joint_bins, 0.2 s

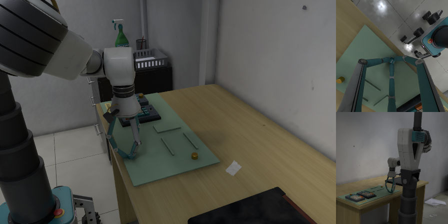R joints 67 69 -108 132 54 -68 -32, 361 -275 19, 0 0 -100, -25 97 0, 14, tips 0 -12 199, 13 7 200, -12 7 200. Torso joints 402. Base. Camera 222 -960 528, 32 82 -47, 93 -37 -2

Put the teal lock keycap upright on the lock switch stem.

128 128 128 128 128 128 128 0 128 130 127 126 127 127 130 127 127 128 128 128 128
